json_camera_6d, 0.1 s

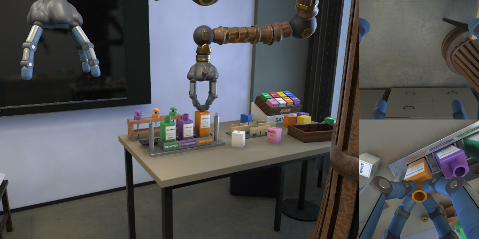R 97 -58 1259, 1 97 24, -70 -16 69, 19, tips 0 -18 178, 19 0 178, 0 20 178, -19 0 178. L -317 -133 799, 0 97 24, 34 -23 91, 195, tips 0 110 179, 110 0 179, 0 -110 179, -110 0 179. Base. Camera 418, 0 -97 -24
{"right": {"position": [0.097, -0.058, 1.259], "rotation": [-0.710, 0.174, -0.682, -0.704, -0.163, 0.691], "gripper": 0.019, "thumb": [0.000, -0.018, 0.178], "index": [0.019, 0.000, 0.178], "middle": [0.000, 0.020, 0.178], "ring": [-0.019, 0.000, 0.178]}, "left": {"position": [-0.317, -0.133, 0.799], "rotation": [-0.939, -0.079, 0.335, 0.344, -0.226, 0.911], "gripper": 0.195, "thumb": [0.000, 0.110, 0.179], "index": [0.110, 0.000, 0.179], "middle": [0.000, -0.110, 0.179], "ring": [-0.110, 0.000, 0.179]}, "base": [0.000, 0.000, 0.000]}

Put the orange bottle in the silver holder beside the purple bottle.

{"right": {"position": [0.097, -0.053, 1.260], "rotation": [-0.710, 0.172, -0.683, -0.705, -0.164, 0.690], "gripper": 0.004, "thumb": [0.000, -0.006, 0.172], "index": [0.000, 0.001, 0.167], "middle": [-0.001, 0.002, 0.168], "ring": [0.001, -0.002, 0.167]}, "left": {"position": [-0.317, -0.133, 0.798], "rotation": [-0.939, -0.079, 0.335, 0.344, -0.227, 0.911], "gripper": 0.195, "thumb": [0.000, 0.110, 0.179], "index": [0.110, 0.000, 0.179], "middle": [0.000, -0.110, 0.179], "ring": [-0.110, 0.000, 0.179]}, "base": [0.000, 0.000, 0.000]}
